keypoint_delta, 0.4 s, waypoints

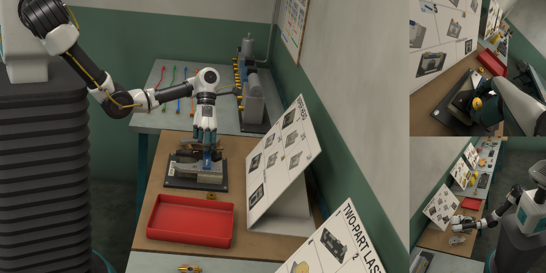R 70 688 1388, -1 100 0, 6 0 -100, 22, tips 14 28 124, 23 66 125, 6 66 124, -10 40 64, -21 39 58. Base. Camera 764, 4 42 90, 100 -9 0

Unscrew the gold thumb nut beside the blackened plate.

R500499498490499482511499521t504526491i499488497m499489496r500500495l501500496 B500500500
